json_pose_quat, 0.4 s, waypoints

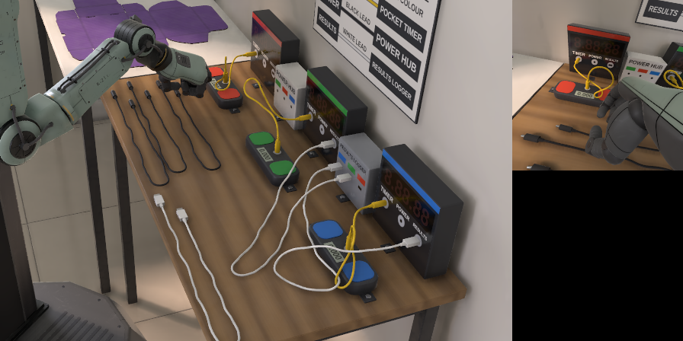R 188 468 829, -28 34 -90, 78 62 -1, 8, tips 23 36 129, 24 75 130, 8 52 89, -13 48 79. Base. Camera 1003 -903 1702, -33 75 -57, 90 43 4
{"arm": {"position": [0.188, 0.468, 0.829], "rotation": [0.204, -0.424, -0.877, -0.095], "gripper": 0.008, "thumb": [0.023, 0.036, 0.129], "index": [0.024, 0.075, 0.130], "middle": [0.008, 0.052, 0.089], "ring": [-0.013, 0.048, 0.079]}, "base": [0.000, 0.000, 0.000]}

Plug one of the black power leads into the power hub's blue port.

{"arm": {"position": [0.148, 0.475, 0.815], "rotation": [0.208, -0.359, -0.906, -0.084], "gripper": 0.009, "thumb": [0.022, 0.036, 0.129], "index": [0.024, 0.076, 0.130], "middle": [0.008, 0.053, 0.090]}}
